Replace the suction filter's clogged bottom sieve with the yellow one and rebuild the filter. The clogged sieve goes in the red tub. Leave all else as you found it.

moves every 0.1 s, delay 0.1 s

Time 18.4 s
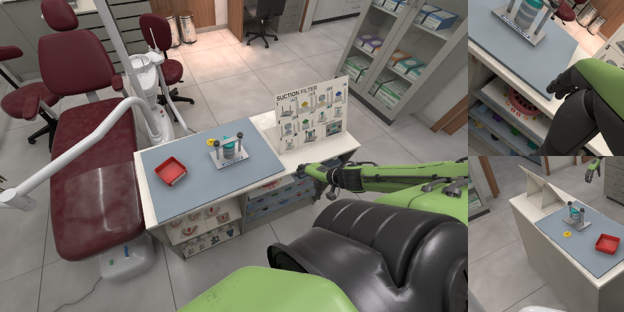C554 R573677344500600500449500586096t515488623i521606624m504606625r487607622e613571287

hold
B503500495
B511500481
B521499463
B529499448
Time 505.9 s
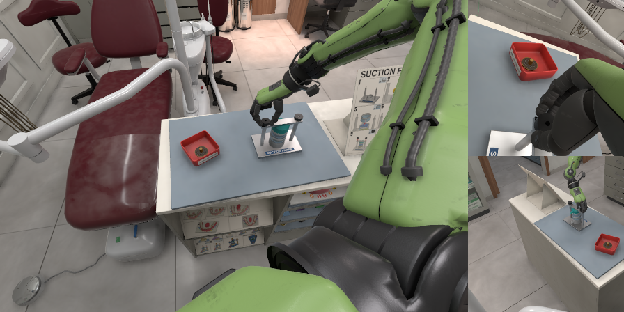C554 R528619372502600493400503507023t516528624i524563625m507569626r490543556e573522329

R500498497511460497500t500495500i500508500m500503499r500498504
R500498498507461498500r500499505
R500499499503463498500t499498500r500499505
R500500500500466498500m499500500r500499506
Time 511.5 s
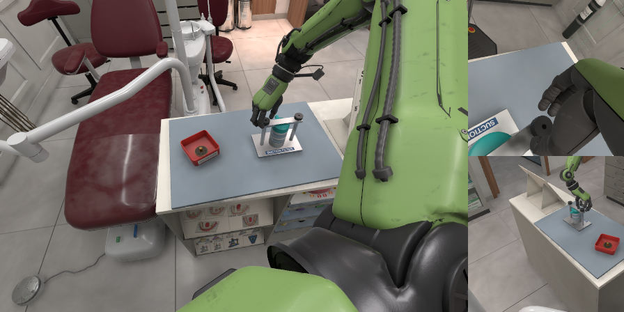C554 R528618372503599511432510427035t515522624i523571625m507572625r490541564e556521336

R501503501497468503500
R502503500498470506500
R502504500499474508500
R501503500500484505500
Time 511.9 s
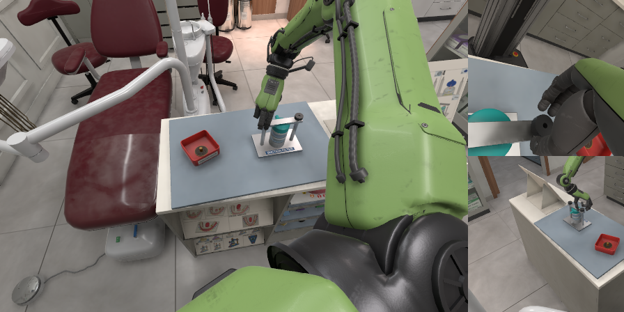C554 R529619372492599507466503406035t514522624i523571626m507572625r490541566e548526339

hold
hold
hold
hold
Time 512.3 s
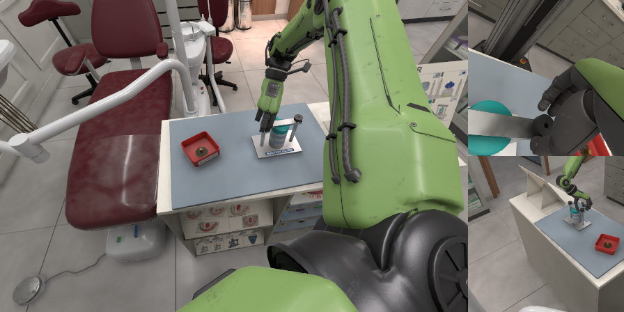C554 R529621372489599506475503403035t515522624i523571626m507572625r490541566e546528340

R500501500
R500502500
hold
hold
R499496502
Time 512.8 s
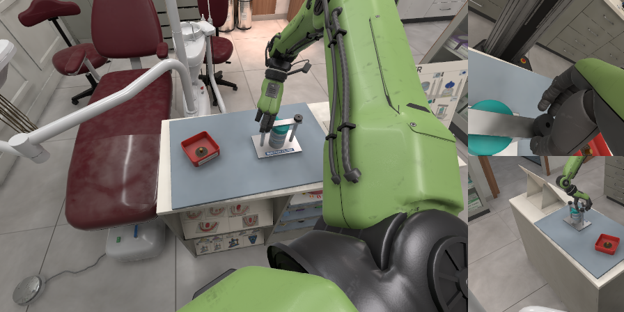C554 R529622372489599506475503403035t515522624i523571626m507572625r490541566e546529340

R498492504499500500500
R498493503
hold
hold
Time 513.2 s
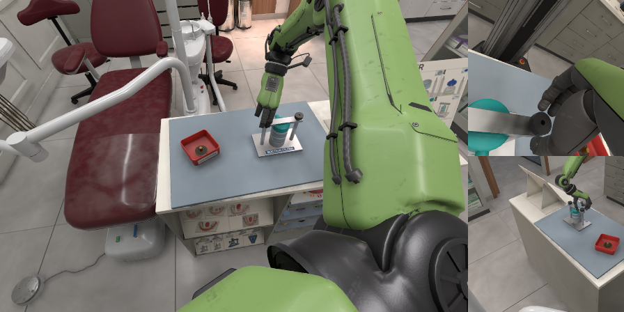C554 R528618373489599505475502403035t514522624i523571626m507572625r490541566e545527339

hold
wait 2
R501500499
hold
hold
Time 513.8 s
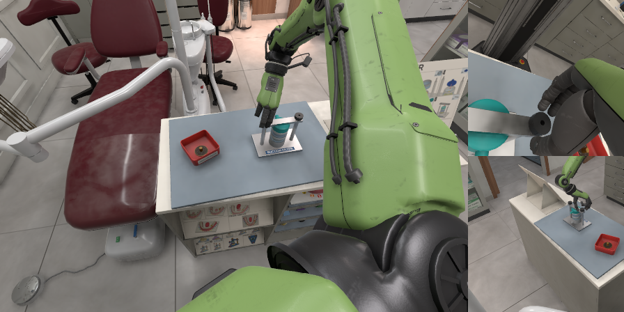C554 R528618373489599505475502403035t515522624i523571626m507572625r490541566e546527339

R500500500
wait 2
R499500500t500504500i500494500m499495500
hold
R500500500500501499500t500504500i500494499
R500500500t500504500i500499499m500496500
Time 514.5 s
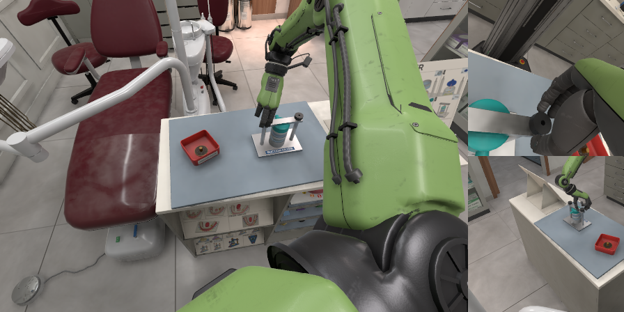C554 R528618373489599505474502403027t515525624i523567626m506568625r490541566e545527340

R500500500500501500500m500496500
R500500500500501500500t501502500i500498500m500499500
R500500500500502499500t502516495i499490498m500493497r500500498
R499500500500504498500t503526491i498486496m500489495r500500497
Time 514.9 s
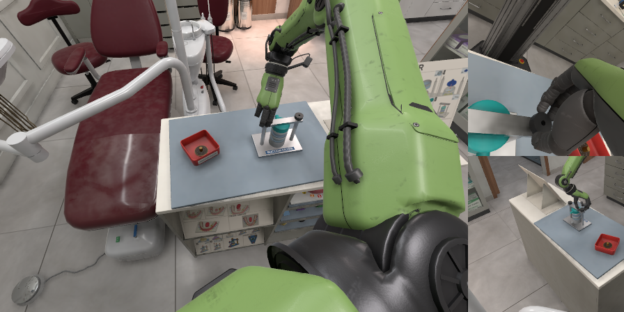C554 R528618373490599505473502404023t515528624i523567625m506566625r490541566e546527340

R499500500501512496500i498487496m500489495
R498499499502522493500t503525490i498486495m500489495r500500497
R498499498503529493500t503523491i498487496m500490496r500500497
R498499499504532496500t503521493i498489497m500492497
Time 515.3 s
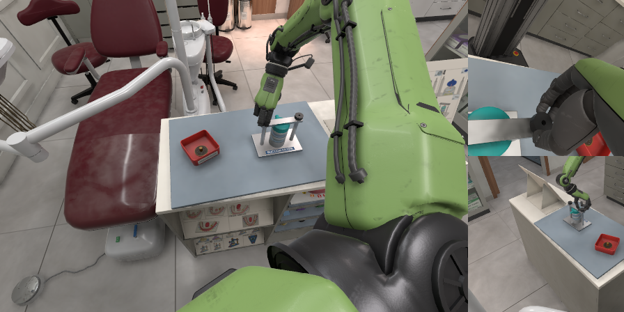C554 R528618373500600509451507413019t515530624i524564625m506564624r490541562e550523337

R499499499503533499500t502519493i498491497m499493497r500500497
R499500500502534501500t502517495i499492498m499494498
R499500500500535502500t502514495i499493498m500495498r500501497
R499499501497536502500t503513496i499494498m500496499
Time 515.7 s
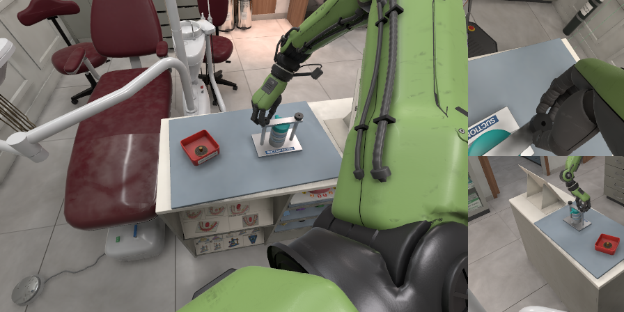C554 R528618373506599511418511443020t514529624i524564625m506564624r490541559e560520334

R499499502493538502500m500497499r500501498
R499500502490539502500r499501498
R500500502489535503500t502515496i499493498m500496499
R500499502490528503500t502517495i499492498m500495499r500501499
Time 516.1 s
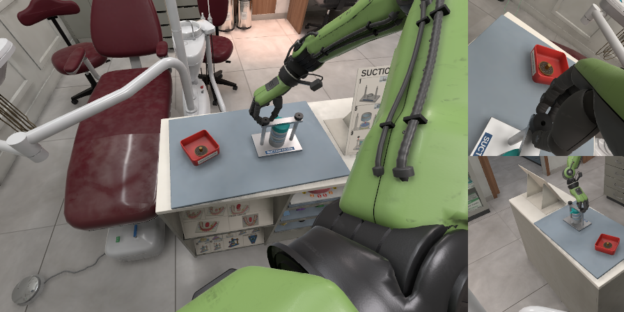C554 R528618373505600495400505502020t515529624i524564625m506564624r490542556e573522329

R499499502494516502500t502518494m500494498r500501500
Rt503519494i498491497
Rt503521493i498490497m500494498
Rt503525491i498487496m500491497
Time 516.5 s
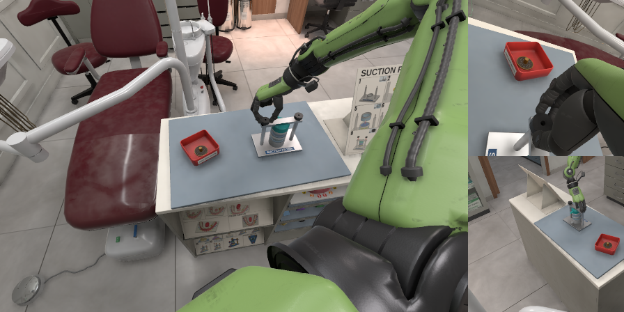C554 R528618374500599487403503522019t515529624i524564625m506563624r490543556e575522328

Rt503520494i498490497m500493498
Rt501507498i499497499m500498499
R499499500501497499500t500499500i500501500m500501500
R499499499505486498500t500498500i500503500m500503500
R498499498510474497500t500497500i500504500m500504500
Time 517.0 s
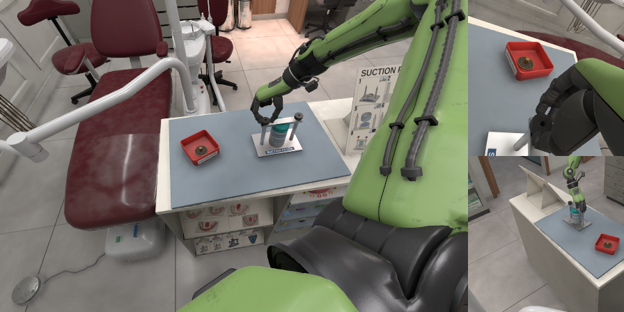C554 R528618373503600490401504514023t515527624i524565625m506564624r490543556e573522329

R499500497511465497500t500497500i500505500m500505500
R500500497511460497500t499496500i500505500m500505501r500498504
R500500498507460498500m500504501r500497506
R500500499504463498500t500498500i500502500r500497507
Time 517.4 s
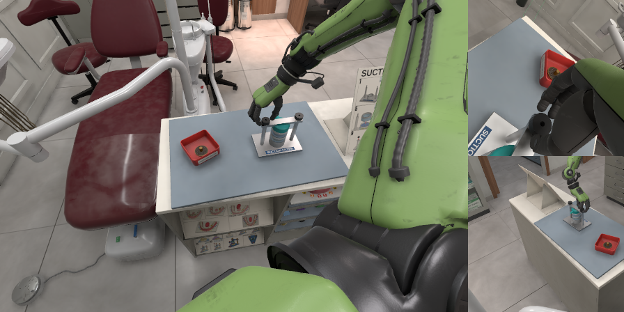C554 R528618373507600507406509466032t515523624i524570625m506569625r490542558e568520331

R500499499501465498500r500499506
R500499500498467499500m501501500
R501500500497467501500r500500503
R501501501497467503500
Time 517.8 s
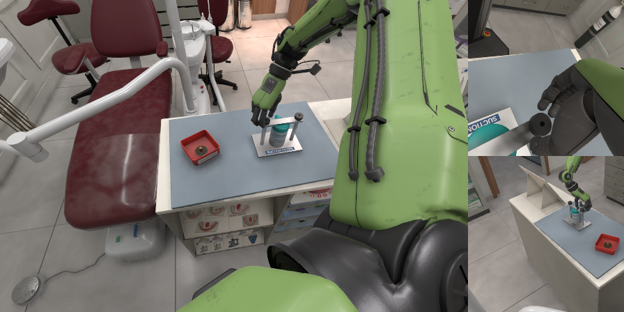C554 R528618373502599510441509419034t515522624i524571625m506571625r490540565e552522337

R502501501497470506500
R502500501498474508500
R501500501499484506500
hold
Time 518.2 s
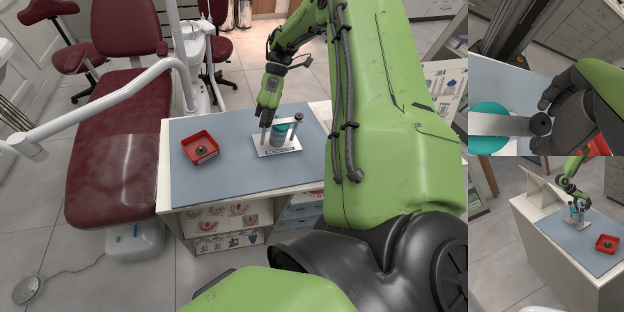C554 R528618373489599505474502403035t515522624i524571625m507572625r490540566e546527339

hold
Rt500504500i500496500m500496500
hold
Rt500504500i500496500m500496500
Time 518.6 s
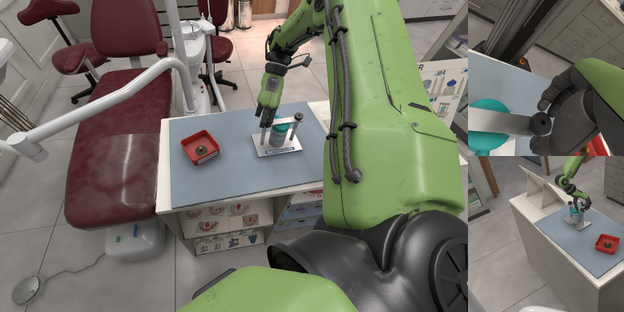C554 R528618373489599505475502403031t515524624i524569625m507570625r490540566e545527340

R500500499500501499500t500504500i500496500m500495500
R499500499500502499500i500496500
Rt500503500
R500500501500502499500t501510497i499495498m499496498r500500499
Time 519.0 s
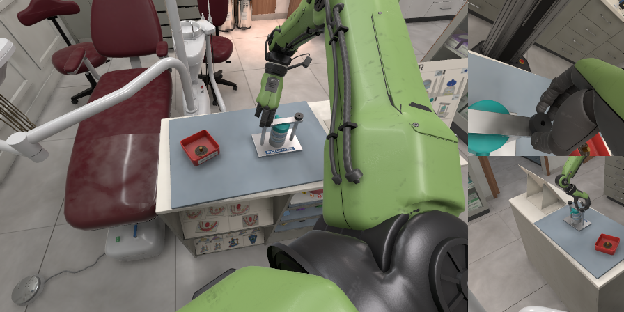C554 R528618373490599505473502404023t515527624i524566625m507565625r490540566e545527340

R500500501500504499500t503526491i498488496m499489495r500500497
R499500500501512496500t504535484i497482493m499484492
R498499499502522493500t504531486i497483494r500500497
R498499498503529493500t504531487i497481494m499484494r500500497
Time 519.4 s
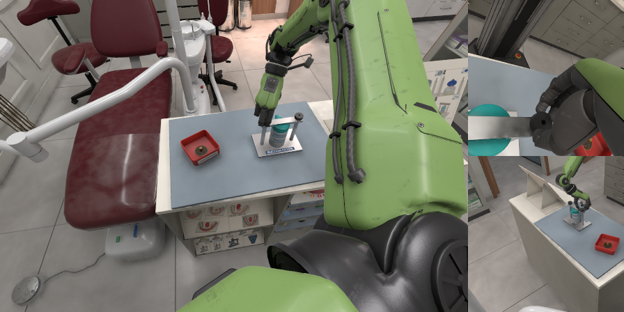C554 R528618373498600508456506410018t515531623i525565625m506564624r490540563e548525338

R498499499503532496500t504529488i497483494m500485494
R499499499503533499500t503527490i497486496m500488496r500500497
R499500500502534501500t502521493i497490497m500491497r500501497
R500500500500535502500t502515495i498493498m500494498
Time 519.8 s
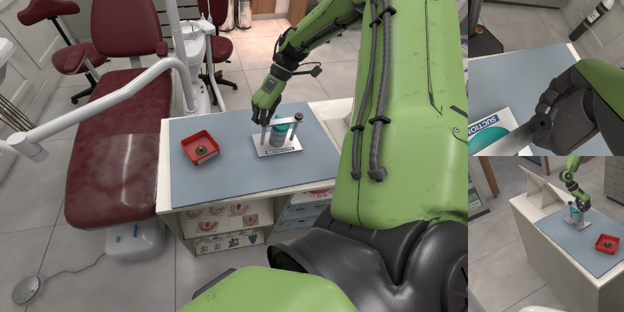C554 R528618373505599511423511438019t514530624i525564625m506563625r490540560e556521335

R499500501497537502500t502511497i498495499m500497499r500501497
R499500502493538502500t502507498i499496499m501498499r500501498
R499500502490538502500t502506499i499497499m500499500
R500500502489535503500r500502499
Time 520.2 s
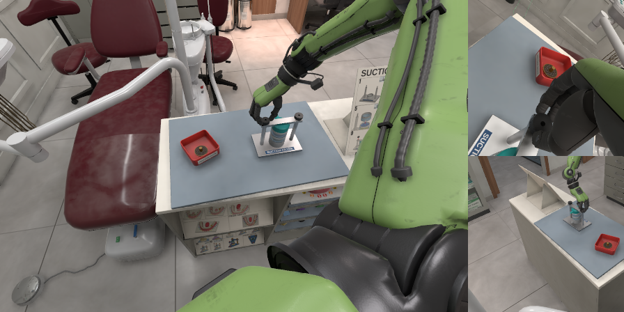C554 R528618373506600498400506496021t514528624i524564625m506563625r490542557e571521330

R500500502490528503500t502510498i499496499m500498500
R500500501494516502500t502513497i499495499m500497499
Rt502511497
Rt503511497
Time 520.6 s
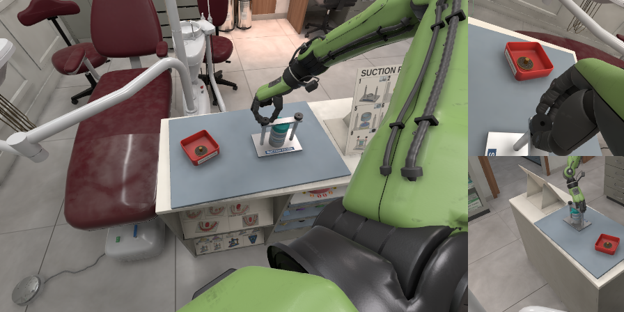C554 R528618374500599487403503522020t514529624i524564625m506563625r490543556e574522328

Rt503510497
Rt502507498i499497499m500498499
Rt501503500i500499500m500499500
R499500500501497499500t500499500i500501500m500501500
R499500499505487498500t500498500i500502500m500503500
R499500497509474497500t500497500i500504500m500504500
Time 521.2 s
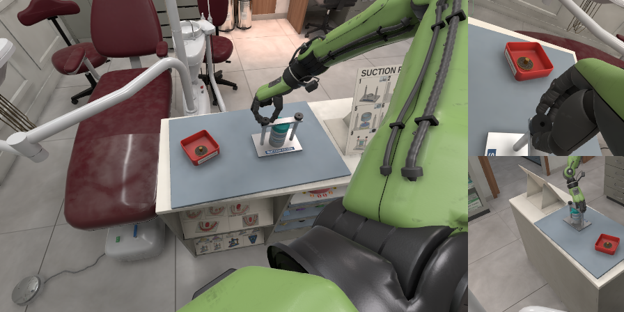C554 R528618374501599488402504521022t514527624i524564626m506563625r490543556e574522328

R499499497511465497500t500496500i500505500m500505500
R500499498511461498500t500495500i500506500m500506500r500498504
R500500498508461498500t501497500i500504500r500499505
R500500499504463497500r500499505
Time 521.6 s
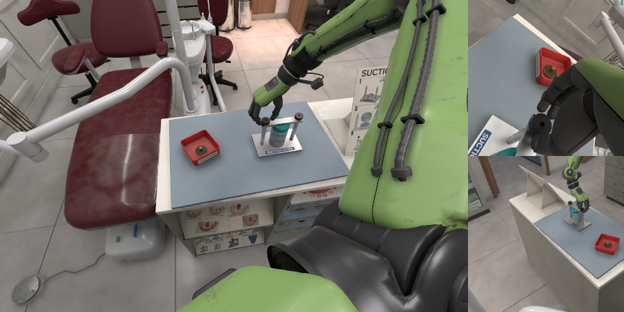C554 R528618373506600507406508466033t514522624i524571625m506570625r490542558e565520332

R500500500500465498500r500499505
R500500500498467499500r500499505
R501500500497467501500r500499504
R501500501497467504500
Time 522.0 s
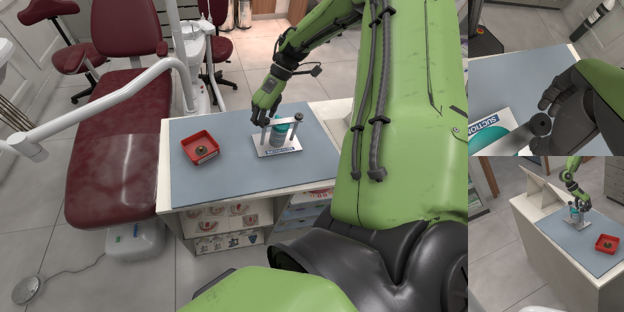C554 R528618373504599511432511428035t515521624i524572625m506571625r490541564e555521336

R501500501497470507500
R501501501498474508500
R501501501499484505500
hold
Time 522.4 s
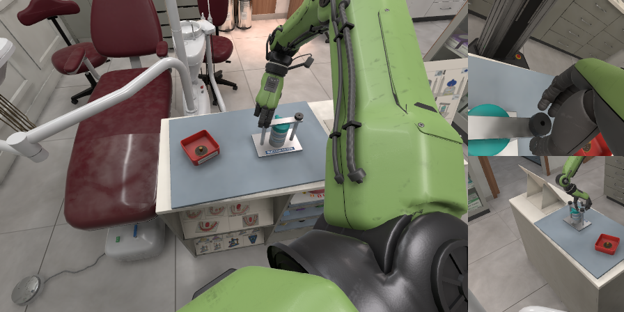C554 R528618373490599505473502404035t515521624i524572625m506571625r490541566e545527340

R500500500500500500500
hold
Rt500504500i500495500m500497501
Rt500505500m500496501
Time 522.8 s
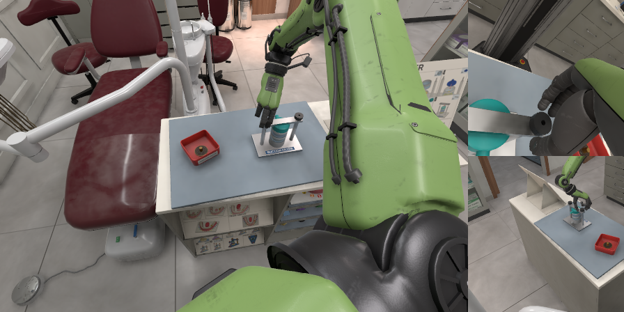C554 R528618373489599505475502403035t515521624i524572626m506571625r490541566e545527340

Rt500505500i500494500m500496500
Rt500504500i500495500m500495500
R500499499500501500500t500504500
Rt501510497i499494498m500495498r500500499
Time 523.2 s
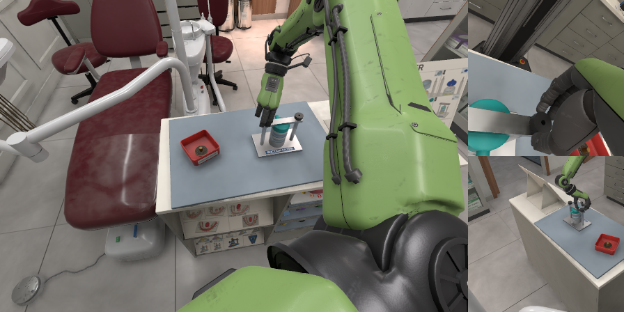C554 R528618373489599505474502403024t515527624i524566626m506566625r490541566e545527340

R500500500500501499500t502521493i498489496m500491495r500500497
R499500500500502499500
R499499500501504498500t503520493i499489496m499492496r500500497
R499499499501512496500t503523492i498487496m499491497r500500497
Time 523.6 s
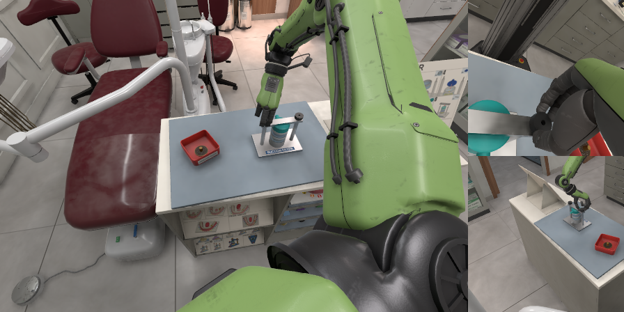C554 R528618373491599506470503405019t514530623i524565625m506564624r490541563e546527339

R498499499502522493500
R498499498503529493500t504524491i498485495m500489496r500501497
R499499499503532496500t504523492i498486496m500490497r500501497
R499499499503533499500t503521493i499488497m500492498
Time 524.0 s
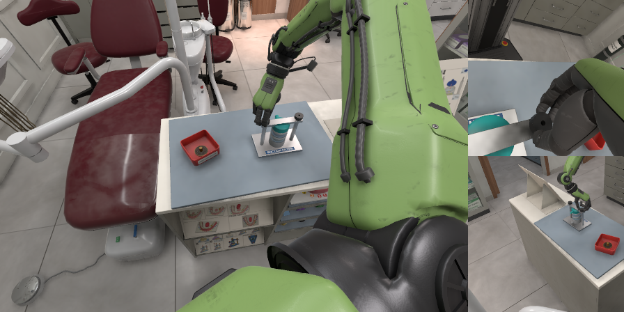C554 R528618373504599510436510424019t514530624i524564625m506563624r490541559e553522336

R499500500502534501500t504520493i498489497r500501497
R500500500500535502500t503517494i499491497m500495498
R499500501497537502500t503512497i499494498m500497499r500501498
R499500502493538502500t503509498i499495499m500498500r500501499
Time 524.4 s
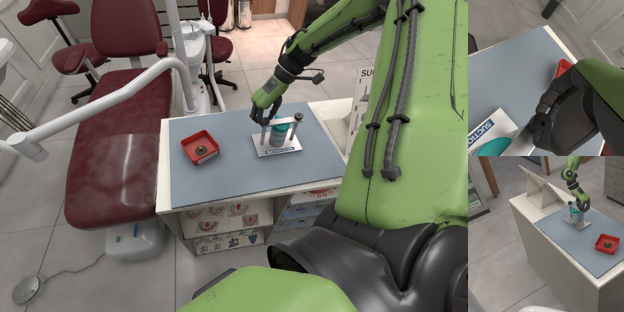C554 R528618373507600507406509468019t514529624i524563625m506563624r490543556e566520331

R500500502490539503500t503508498i499496499m500499500
R500500502489535503500t502507498i499497499
R500500502490528503500t502506499m500501500r500500501
R499500501494515502500t502507499m500499500
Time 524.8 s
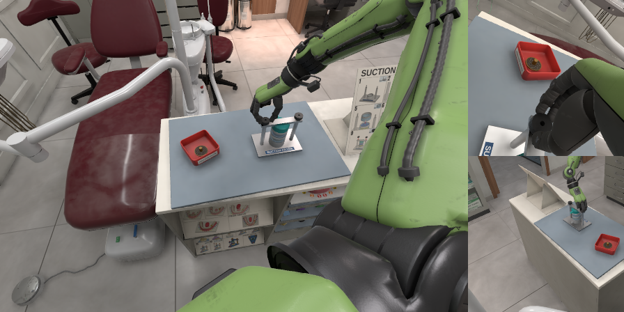C554 R528618374502599489402504518021t514528624i524564625m506563625r490543556e574522328

R499499500498505500500t502511497i499495498m500498499
Rt503516495i499493498m500495498
hold
Rt502512497i499495499m500497499
Rt501504500i500498500m500499500
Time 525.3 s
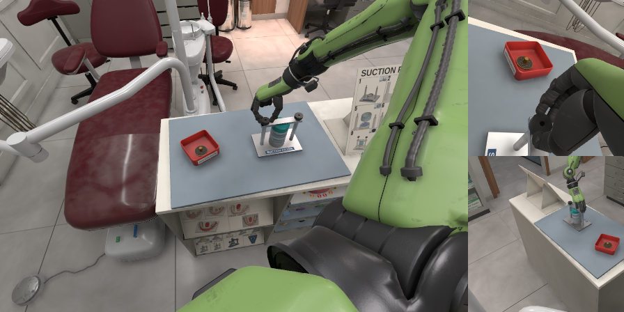C554 R528618374501599487403504522019t514529624i524563625m506562624r490543556e574522328

R499499499501497500500t500499500i500501500m500501500
R499499498505486499500t500498500i500502500m500503500
R499500497509474497500t500497500i500504500m500504500
R499500497511465497500t500496500i500504500m500505500
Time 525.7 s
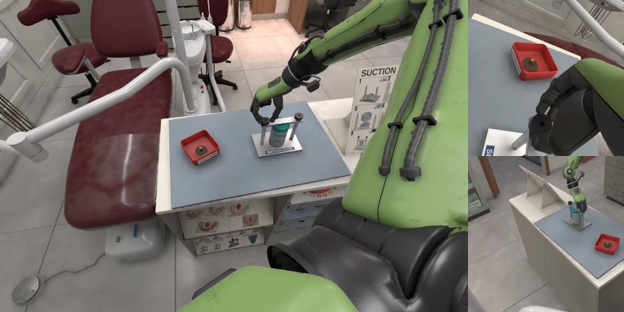C554 R528618373503600493400504508024t514526624i524565625m506564625r490543556e574522329

R499500497511460497500t500496500i500505500m500506500r500498504
R500499498508461498500t501497500i500504500r500497506
R500500499504463498500m500503501r500498507
R501500500501465498500r500499505
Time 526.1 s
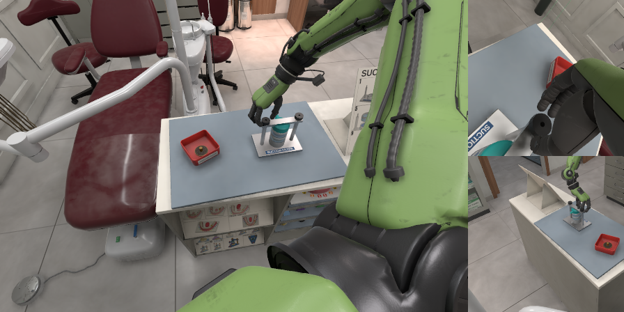C554 R528618373506599510412510454034t514522624i524571625m506571625r490541561e565520332

R500500501498467499500r500500503
R500500500497467501500r500500502
R501500501497467504500
R502500501497470506500
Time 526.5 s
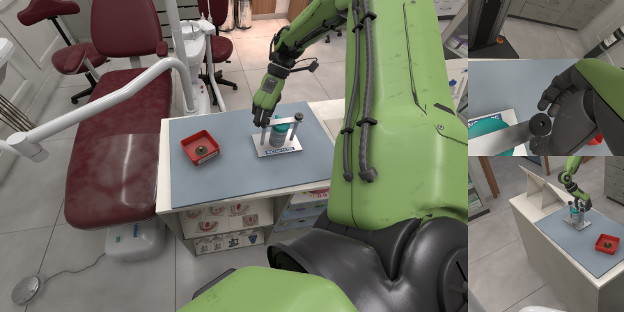C554 R528618373500600509447508416035t515522624i524571625m506572626r490540565e552522337

R502501501498474508500
R501501501499484506500
R500500500
hold
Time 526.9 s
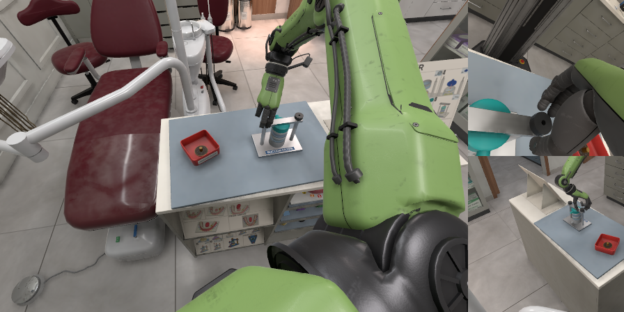C554 R528618373488599505475502403035t515522624i524571625m506572626r490540566e546527339

hold
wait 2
Rt500505500i500495500m500494500
hold
R500500500500501499500t500505500i500495500m500494500
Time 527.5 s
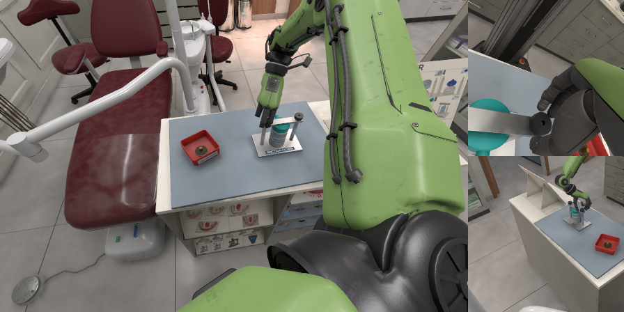C554 R528618373489599505475502403030t515524624i524569625m506569626r490540566e545527340

Rt500504500i500496500m500497500
R499500500500501499500t500504499i499497499m500497499
Rt502517495i498491497m499491496r500500498
R500500500500502500500t503529489i498486495m499485493r500500497
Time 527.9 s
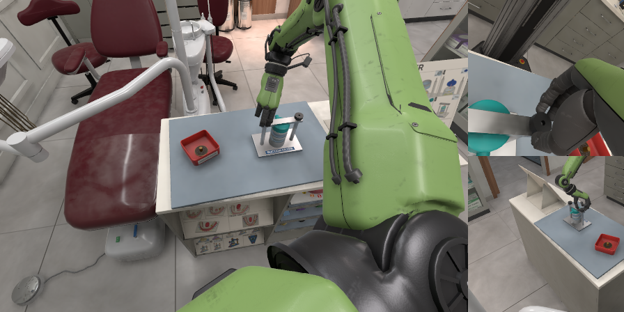C554 R528618373490599505473502404021t515529624i524565625m506564625r490540565e545527340

R500499500501504499500t503531487i498484494m499485493
R499499499501512496500t503523491i498487496m500488495r500500497
R498499499502522493500t503519494i498489497m500490496r500500497
R498499498503529493500t503517495i498490498m500491497
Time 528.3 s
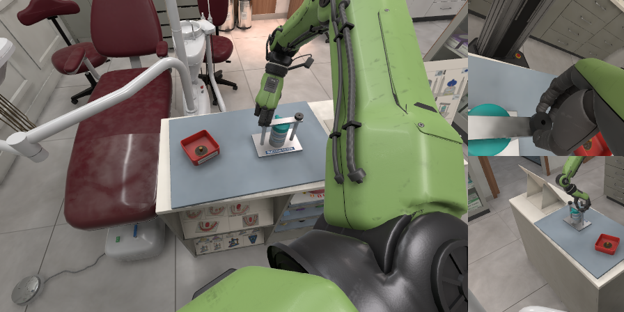C554 R528618373495600507461505408019t514530623i524564625m506563624r490540562e547526339

R499499499503532495500t502515496i499492498m500493498r500501497
R499499499503533498500t502514496i499493498m500494498
R499500500502534501500t502513496i499494498m500495498r500501497
R500500500500535502500t501509498i499497499m500498500
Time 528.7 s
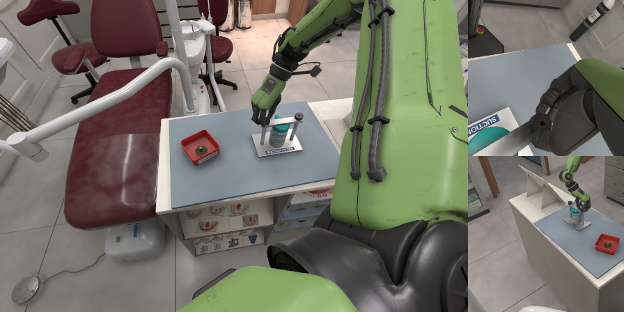C554 R528618373506599511423511438020t515528624i524564625m506562625r490541559e556521335

R500499501497537503500t501507498r500501498
R500499501493538503500t501509498
R499500502490539502500t501508498i500497499m500498499r500501499
R499500502489535502500
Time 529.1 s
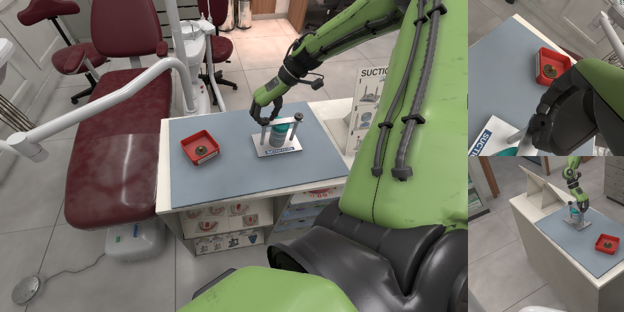C554 R528618373506600500401506489021t514528624i523564625m506563625r490542556e569520330

R500500502490528503500t502508498
R500500501494516502500t502512497i499496499m500497499
Rt503515496i499494499m500495499
Rt503513497i499495499
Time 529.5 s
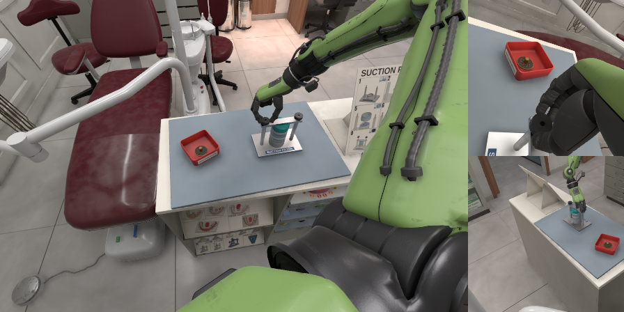C554 R528618374501599487403504522021t514528624i524564625m506563625r490543556e574522328

Rt503515495i499494498m500495498
Rt502512497i499496499m500496499
Rt501504499i500499500m500499500
R499499499501498500500t500499500i500501500m500501500
